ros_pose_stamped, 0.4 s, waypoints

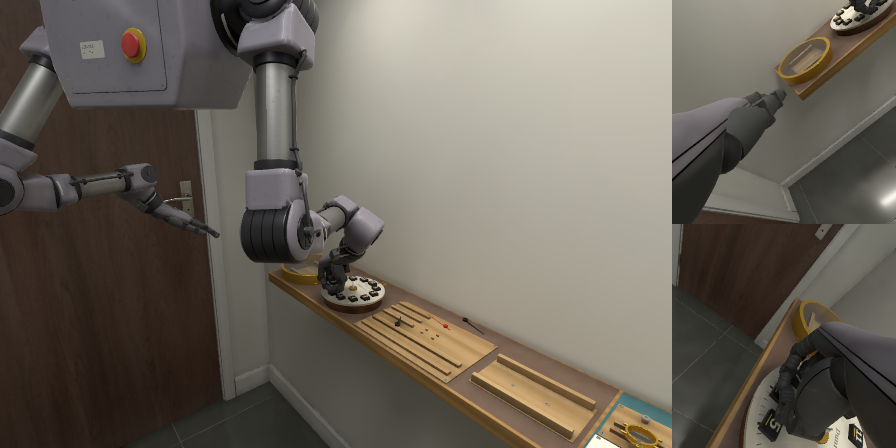R 288 -208 29, 0 0 -100, 50 86 0, 0, tips 14 41 107, 21 49 109, 5 45 63, -12 43 56, -28 40 51. L 241 239 108, 1 0 -100, -82 57 -1, 29, tips 56 -104 75, 30 -143 96, 5 -153 102, -20 -145 97, -44 -123 85. Base. Camera -526 -542 466, 89 35 -28, 37 -93 0
right_pose: {position: {x: 0.2879, y: -0.2080, z: 0.0290}, orientation: {x: 0.260, y: 0.966, z: 0.000, w: 0.000}}
right_gripper: {position: 0.0000}
right_thumb: {thumb_x: 0.0141, thumb_y: 0.0415, thumb_z: 0.1073}
right_index: {index_x: 0.0210, index_y: 0.0486, index_z: 0.1086}
right_middle: {middle_x: 0.0050, middle_y: 0.0452, middle_z: 0.0626}
right_ring: {ring_x: -0.0118, ring_y: 0.0427, ring_z: 0.0562}
right_little: {little_x: -0.0277, little_y: 0.0402, little_z: 0.0508}
left_pose: {position: {x: 0.2414, y: 0.2388, z: 0.1077}, orientation: {x: -0.465, y: 0.885, z: -0.002, w: 0.002}}
left_gripper: {position: 0.0293}
left_thumb: {thumb_x: 0.0556, thumb_y: -0.1038, thumb_z: 0.0747}
left_index: {index_x: 0.0303, index_y: -0.1429, index_z: 0.0964}
left_middle: {middle_x: 0.0050, middle_y: -0.1534, middle_z: 0.1024}
left_ring: {ring_x: -0.0201, ring_y: -0.1447, ring_z: 0.0972}
left_little: {little_x: -0.0444, little_y: -0.1225, little_z: 0.0851}
base: {forward: 0.0000, left: 0.0000, turn_left: 0.000}

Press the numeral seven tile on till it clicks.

right_pose: {position: {x: 0.3111, y: -0.1924, z: 0.0335}, orientation: {x: 0.260, y: 0.966, z: 0.000, w: 0.001}}
right_gripper: {position: 0.0006}
right_thumb: {thumb_x: 0.0163, thumb_y: 0.0476, thumb_z: 0.1048}
right_index: {index_x: 0.0206, index_y: 0.0433, index_z: 0.1054}
right_ring: {ring_x: -0.0116, ring_y: 0.0425, ring_z: 0.0569}
right_little: {little_x: -0.0275, little_y: 0.0400, little_z: 0.0513}
left_pose: {position: {x: 0.2411, y: 0.2389, z: 0.1080}, orientation: {x: -0.465, y: 0.885, z: -0.002, w: 0.002}}
left_gripper: {position: 0.0288}
left_thumb: {thumb_x: 0.0554, thumb_y: -0.1039, thumb_z: 0.0746}
left_index: {index_x: 0.0300, index_y: -0.1428, index_z: 0.0966}
left_middle: {middle_x: 0.0050, middle_y: -0.1529, middle_z: 0.1029}
left_ring: {ring_x: -0.0201, ring_y: -0.1446, ring_z: 0.0973}
left_little: {little_x: -0.0442, little_y: -0.1228, little_z: 0.0853}
base: {forward: -0.0001, left: 0.0000, turn_left: 0.000}
